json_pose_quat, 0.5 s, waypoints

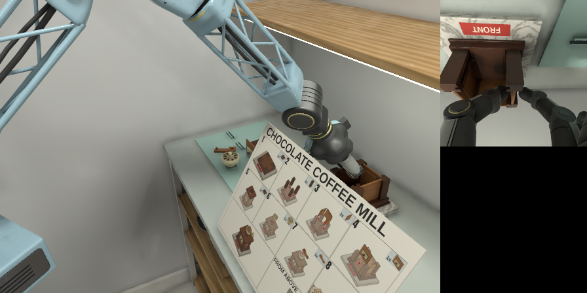R 767 -507 892, 50 -29 -81, 58 81 7, 16, tips 0 -21 175, 30 123 158, 0 19 178, -30 121 161. Base. Camera -17 -640 1438, 71 47 -52, 51 -85 -8
{"arm": {"position": [0.767, -0.507, 0.892], "rotation": [0.299, 0.302, 0.903, -0.060], "gripper": 0.016, "thumb": [0.000, -0.021, 0.175], "index": [0.030, 0.123, 0.158], "middle": [0.000, 0.019, 0.178], "ring": [-0.030, 0.121, 0.161]}, "base": [0.000, 0.000, 0.000]}

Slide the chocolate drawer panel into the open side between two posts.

{"arm": {"position": [0.768, -0.502, 0.926], "rotation": [0.300, 0.298, 0.905, -0.058], "gripper": 0.024, "thumb": [0.000, -0.025, 0.175], "index": [0.030, 0.124, 0.157], "middle": [0.000, 0.023, 0.178], "ring": [-0.030, 0.124, 0.157]}}
